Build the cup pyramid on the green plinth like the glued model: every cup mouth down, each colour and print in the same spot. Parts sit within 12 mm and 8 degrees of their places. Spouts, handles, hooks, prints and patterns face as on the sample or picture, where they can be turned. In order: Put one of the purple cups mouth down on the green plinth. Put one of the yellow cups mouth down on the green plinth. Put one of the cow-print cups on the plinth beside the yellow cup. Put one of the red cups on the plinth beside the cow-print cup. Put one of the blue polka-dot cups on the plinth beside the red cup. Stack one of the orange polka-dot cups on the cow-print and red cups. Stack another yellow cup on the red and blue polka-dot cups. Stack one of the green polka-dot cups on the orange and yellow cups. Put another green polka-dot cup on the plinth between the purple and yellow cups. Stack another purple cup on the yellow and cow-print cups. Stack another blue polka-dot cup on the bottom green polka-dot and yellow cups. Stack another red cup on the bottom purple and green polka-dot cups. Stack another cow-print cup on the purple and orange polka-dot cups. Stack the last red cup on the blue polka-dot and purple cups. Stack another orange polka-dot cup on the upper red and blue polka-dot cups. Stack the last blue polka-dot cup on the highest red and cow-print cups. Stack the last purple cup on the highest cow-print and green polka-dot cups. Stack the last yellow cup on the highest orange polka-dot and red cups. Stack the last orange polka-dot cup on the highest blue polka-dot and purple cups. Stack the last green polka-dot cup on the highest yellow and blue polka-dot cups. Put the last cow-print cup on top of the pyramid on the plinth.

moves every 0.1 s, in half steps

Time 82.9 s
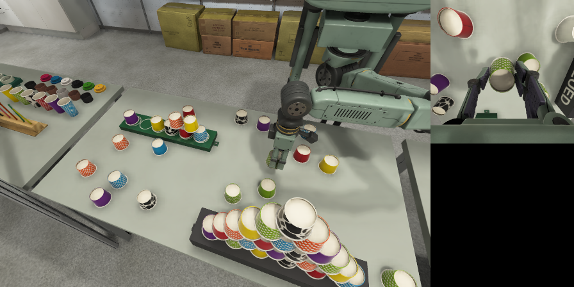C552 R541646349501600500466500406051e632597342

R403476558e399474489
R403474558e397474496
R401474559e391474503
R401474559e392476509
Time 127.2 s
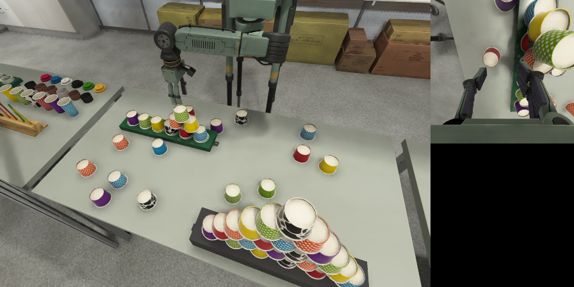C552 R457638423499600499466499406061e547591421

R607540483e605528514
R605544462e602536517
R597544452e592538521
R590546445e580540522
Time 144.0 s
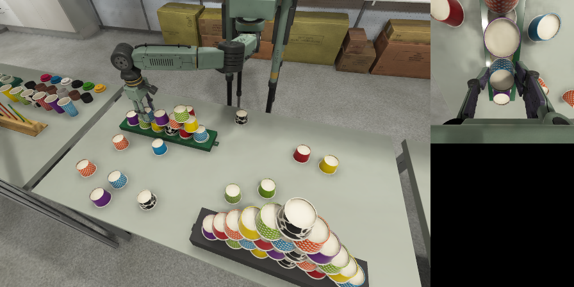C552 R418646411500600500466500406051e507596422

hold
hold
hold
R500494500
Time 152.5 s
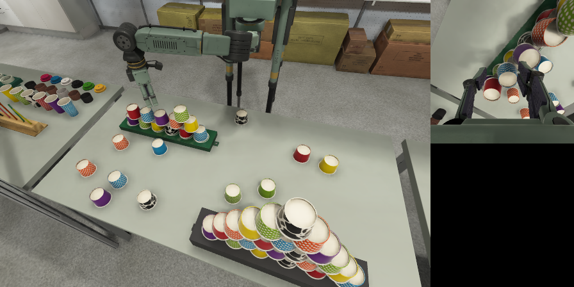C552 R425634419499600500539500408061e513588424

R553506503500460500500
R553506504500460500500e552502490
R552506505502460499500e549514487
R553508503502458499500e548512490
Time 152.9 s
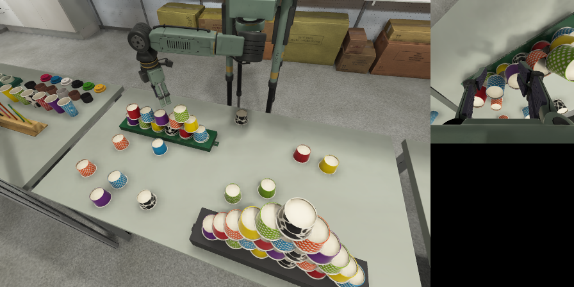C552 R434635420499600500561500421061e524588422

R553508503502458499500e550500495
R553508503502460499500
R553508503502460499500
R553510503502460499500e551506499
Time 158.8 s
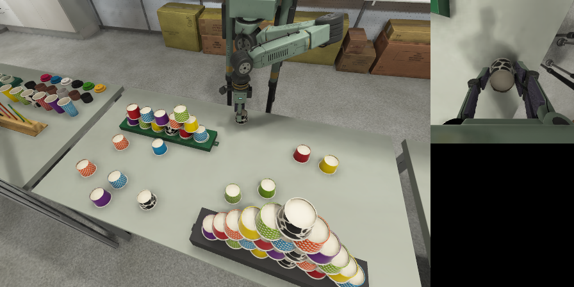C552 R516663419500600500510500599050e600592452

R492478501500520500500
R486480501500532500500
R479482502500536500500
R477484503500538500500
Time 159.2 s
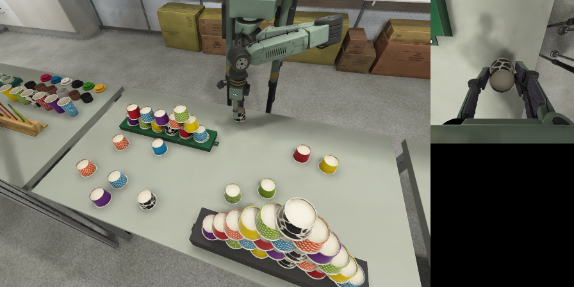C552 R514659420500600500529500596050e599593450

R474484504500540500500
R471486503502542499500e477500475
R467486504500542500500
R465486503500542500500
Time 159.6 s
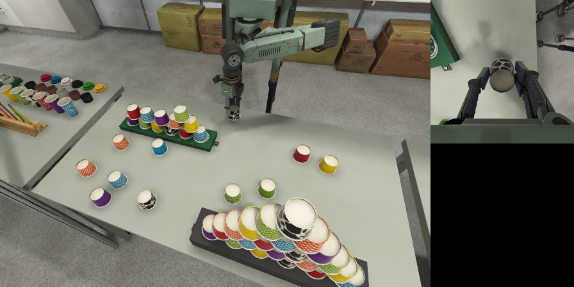C552 R507655421500600500558500581050e595593445

R465486503500540500500
R465488503500540500500
R465488503500540500500
R465486503500540500500
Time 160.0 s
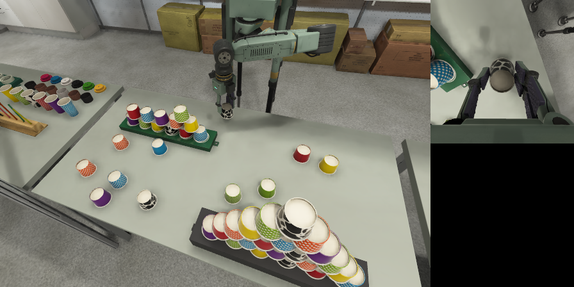C552 R500653421500600500579500561050e589595439

R465486503500540500500e469500476
R463486504500542500500e469500476
R463486504500542500500e466502475
R462486502500540500500e466504475
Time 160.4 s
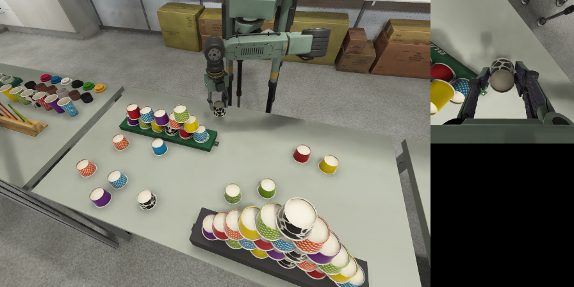C552 R492650422500600500593499535050e582595434

R462486502500540500500e467504477
R463486504500540500500e465504477
R463486504500540500500e465504477
R462486502501540502500e466504479
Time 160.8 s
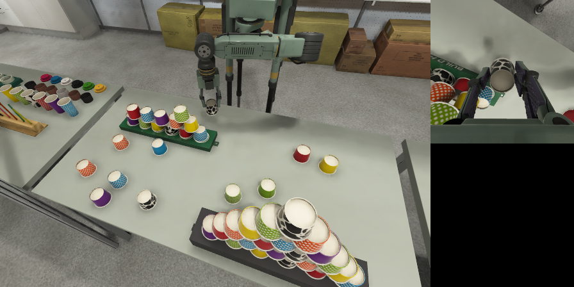C552 R486647422501600500599499511050e575596429

R464486501501542502500
R464486501500540500500
R462486502498542501500
R463484500498540501500
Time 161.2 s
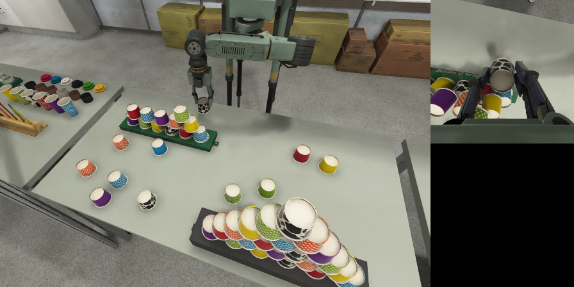C552 R477644423500600500597500478050e567597425

R465484499500542500500
R463484500500540500500
R463486500500540500500e461498488
R463484500500540500500
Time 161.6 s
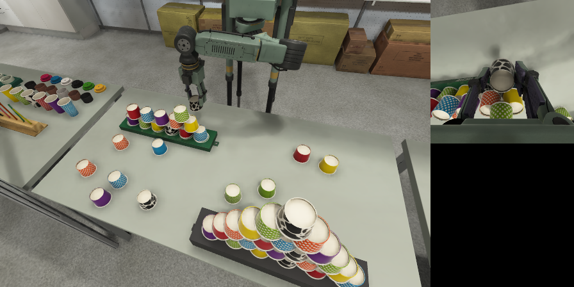C552 R469640422500600500587500450050e559598421

R464484497500540500500
R464484497498540501500
R464484495498542501500
R464484495500542500500
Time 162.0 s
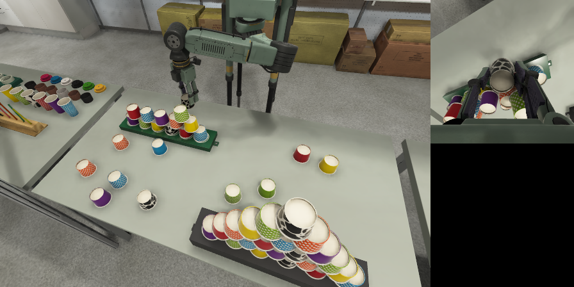C552 R462637422500600500569500427050e550598419

R465484494500540500500e464490497
R463484493500540500500e472470505
R464484491500540500500e470472506
R465484488500542500500e466488501
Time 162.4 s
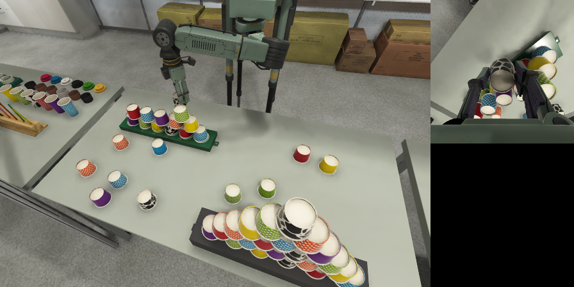C552 R455634420501600501545500411050e543594419

R467486487501540502500e466502496
R469486487499540503500e466504496
R468488485498540501500e464504497
R471490481498542501500e467504498
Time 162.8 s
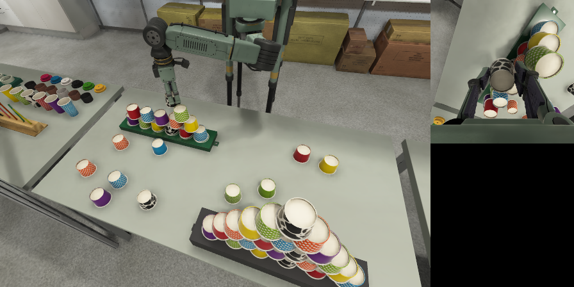C552 R448631417500600500517500401050e536595419

R474492478500542500500
R479492474500540500500
R482494471500540500500e478500500
R487496468498540501500e490482506
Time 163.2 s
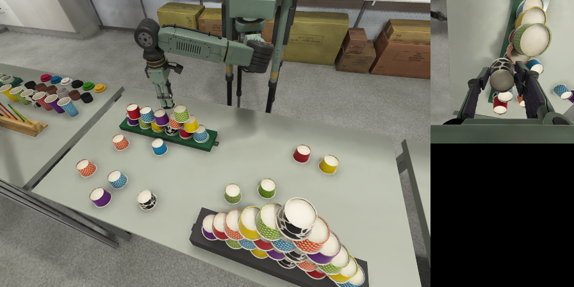C552 R444630412500600501492501400050e530596418

R491498467498540501500e494482507
R496500467498542501500e494496502
R496502469500540500500e490508497
R500504472500538500500e497510497
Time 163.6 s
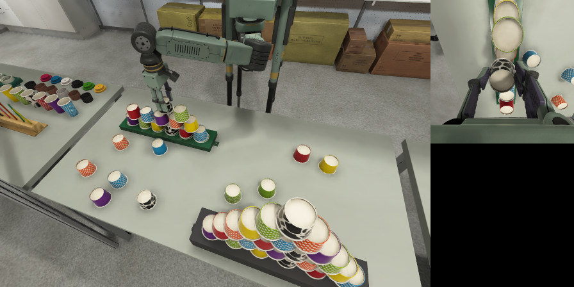C552 R443630405500600501461501408050e528594419

R501504476500536500500
R501506482498528501500
R499508492
R499506498
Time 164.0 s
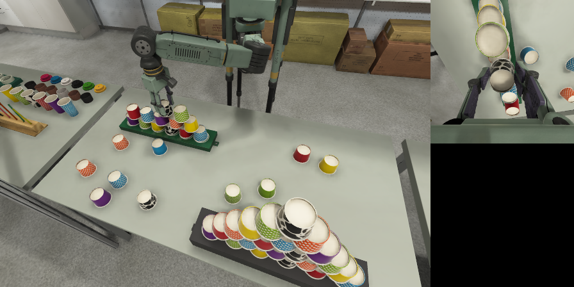C552 R443631402500600500446500416050e528596418

R500504500500500500500
hold
hold
hold
R500508500
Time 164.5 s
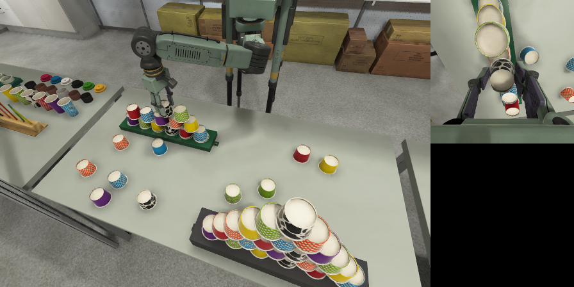C552 R443631402500600500446500416050e528597418

R500516500
R500518500
R500512500500500500512
hold
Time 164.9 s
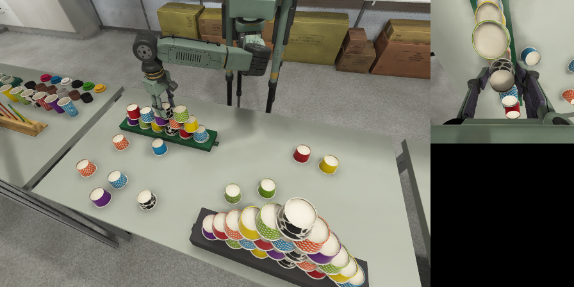C552 R443634402500600500446500416051e528598418

hold
hold
R500496500
R500478500
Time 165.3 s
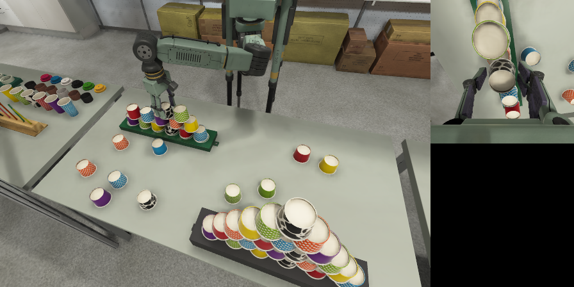C552 R443634402500600500446500416062e528598418

R503456501
R520450496e512472508
R542458487500498500500e533476506
R571474478500496500500e559488502
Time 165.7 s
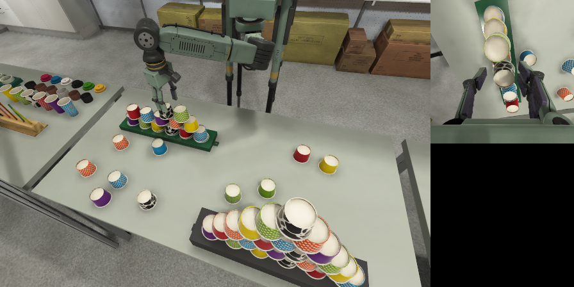C552 R449625401500600500447500415062e531594419

R591484474500496500500e579496503
R603496472500496500500e596482513
R610504469500494500500e600486518
R610512469502494499500e596500520
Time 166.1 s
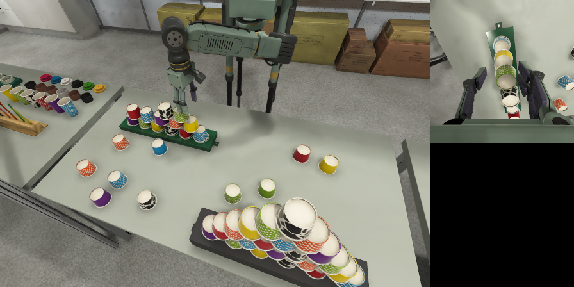C552 R467624396499600499450499414062e549591421

R613520465502494499500e594516519
R611524466501494497500e588520521
R610526469499494498500e585506530
R608528470e583494540
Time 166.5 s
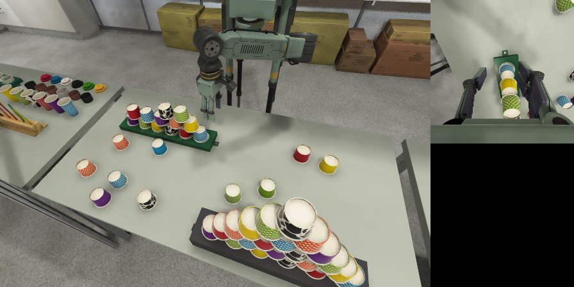C552 R490629389500600500453500412062e568594426

R610528469500496500500e578502540
R612530468500494500500e572518536
R610532467500494500500e565524532
R608534468501494497500e558526533
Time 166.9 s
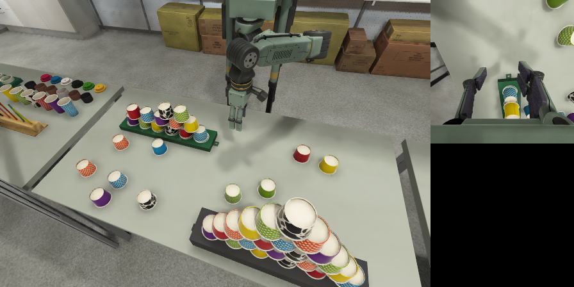C552 R516636382499600500457500410062e584597434

R606532468499494498500e555524534
R610534469500494500500e551508540
R610532469500494500500e545494542
R608530470e538500536
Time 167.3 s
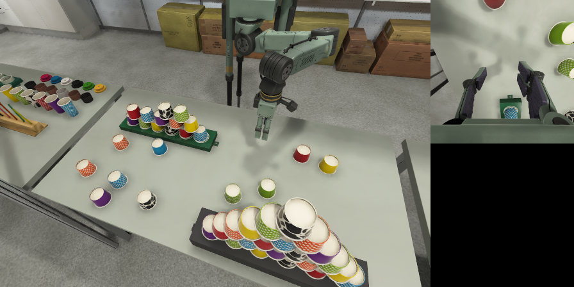C552 R538642375499600500461500408062e594599442

R610534467499494498500e536516531
R608536468e529520523
R606534468499494498500e526524522
R602532470e523524519
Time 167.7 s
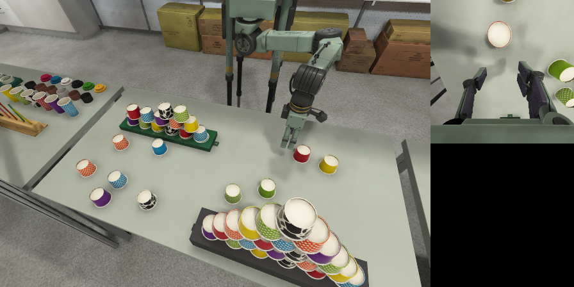C552 R558649369500600500464500407062e601603447

R595532473499496498500e516520513
R575528478499496498500e510514509
R556522484e507512506
R530516490
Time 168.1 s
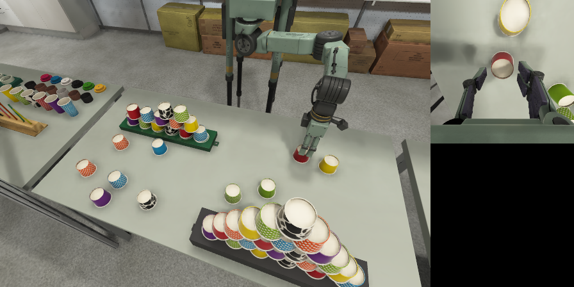C552 R574655365500600500466500406062e603607449

R507508497
R498504501
R498500501
hold
hold
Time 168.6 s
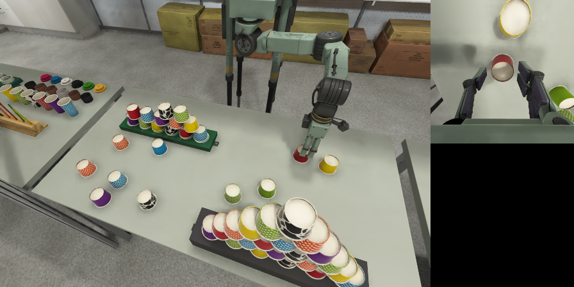C552 R575656365500600500466500406062e603607449

R502508499
R504518500
R504530500
R502532499
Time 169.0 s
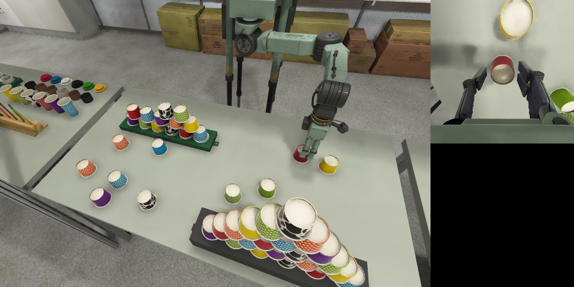C552 R576659365500600500466500406062e604609450

R500528500
R500520500
R500514500
R500508500
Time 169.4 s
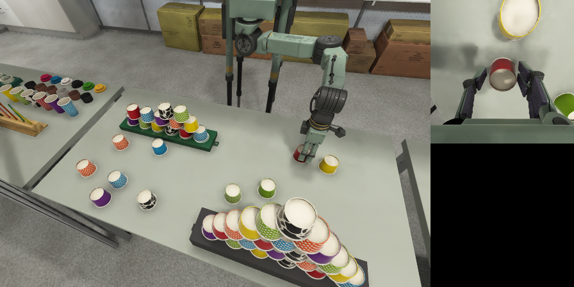C552 R576664365500600500466500406062e604612450

R500504500
hold
R500500500501498502488
hold
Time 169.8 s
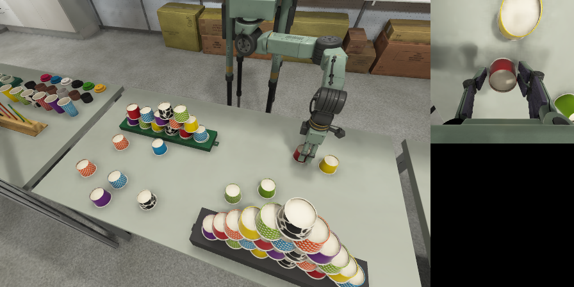C552 R576664365500600500466500406062e605612450

R500500500500500500500
hold
hold
hold
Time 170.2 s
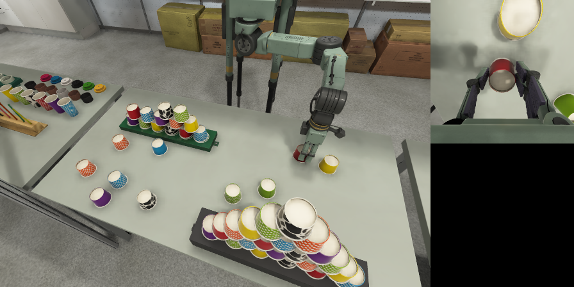C552 R576664365500600500466500406052e605612450

R500498500
R500492500e498486501
R498482501e498484501
R488476503e498488501
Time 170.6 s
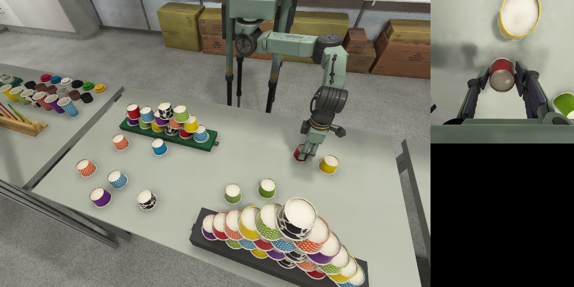C552 R576662365500600500466500406050e604610450

R475472508e498488501
R463472510e495484498
R454468514e491478495
R444468516
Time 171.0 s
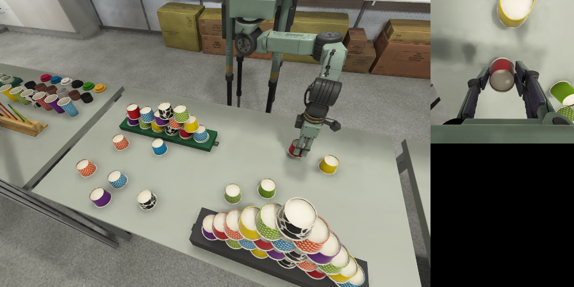C552 R569656367500600500466500406050e603607449

R438468518
R431466521
R427466523e485478489
R425466523e482476488
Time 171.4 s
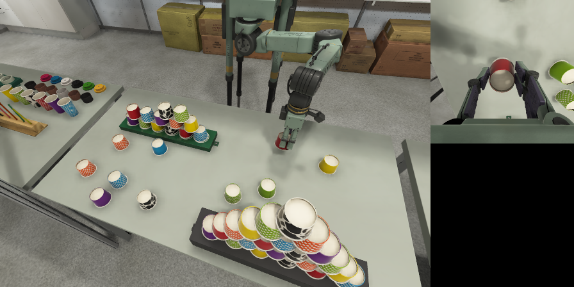C552 R555650371500600500466500406050e601603447

R423466522e479476485
R421466523e475478482
R417464525e470476480
R415464525e468476478
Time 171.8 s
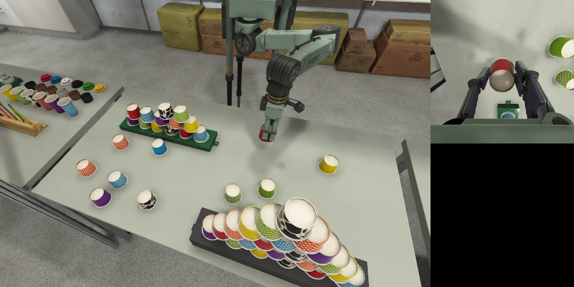C552 R539642376500600500466500406050e596598444

R416464527e465476477
R414464528e462474476
R412466527e458474476
R412464527e453474474
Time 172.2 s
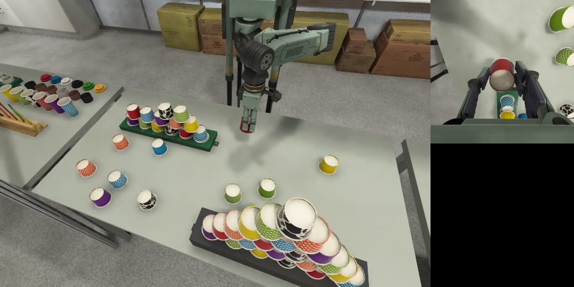C552 R523636380500600500466500406050e588593439

R412464527e451476474
R408464528e447474476
R408466528e443474475
R410468527e442474478
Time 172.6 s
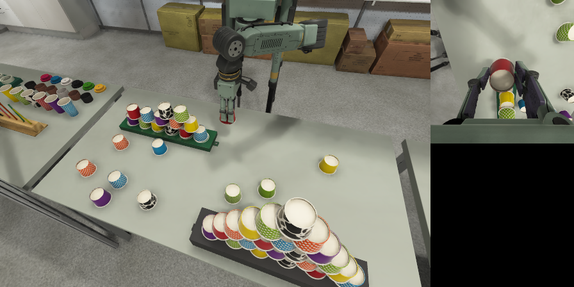C552 R505629386500600500466500406050e577587433

R410468527e438474480
R408468528e434476481
R404470530e428478481
R406474529e427480484
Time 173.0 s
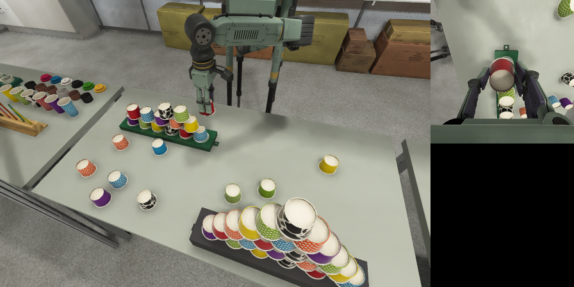C552 R486622392500600500466500406050e563582429

R404476530
R406478529e422506477
R402482530e416512478
R404488530e415504487
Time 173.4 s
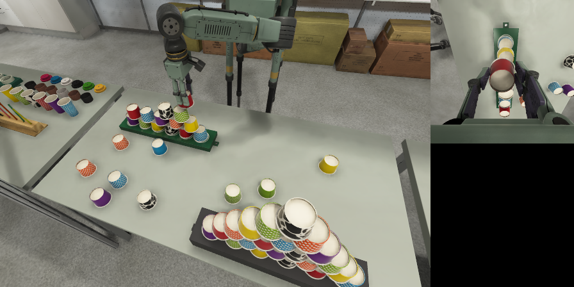C552 R466617398500600500466500406050e546582425

R404490530e417494497
R410492527e421494501
R411498525e422498503
R418506522e427502506
